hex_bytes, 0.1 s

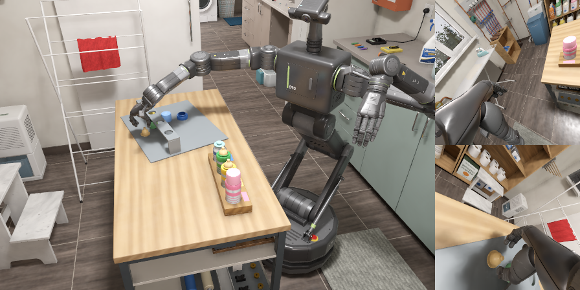R -380 876 1503, 9 96 26, -95 0 32, 49, tips 15 15 124, 24 79 125, 6 79 125, -10 40 66, -22 39 60. L 459 633 1010, 0 100 0, 49 0 87, 96, tips 15 12 123, 21 -106 124, 4 -106 125, -13 -107 122, -28 -104 102. Base. Camera 950, -1 55 83, 100 2 0

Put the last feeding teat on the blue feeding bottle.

8008008008008008007D3800800800800800800800800800800800800800800800800800800800800800000800800800800800800800800800800800800800800800800800800
